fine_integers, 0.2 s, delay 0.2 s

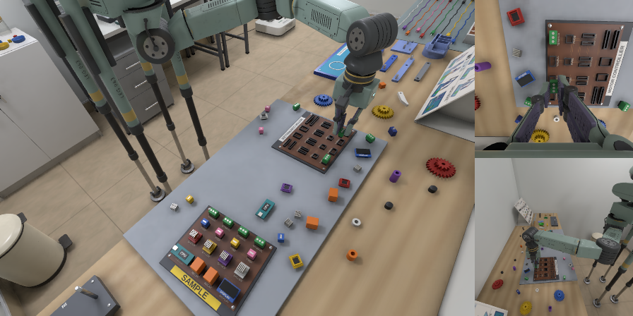R 803 110 80, -1 -1 -100, -100 3 1, 13. Base. Camera 931 -441 570, -47 47 -75, 78 61 -10
80343,11028,8041,21764,-22506,40,1296,0,0,0

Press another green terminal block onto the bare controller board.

80605,11494,7189,21713,-22648,-49,608,3,-3,-1
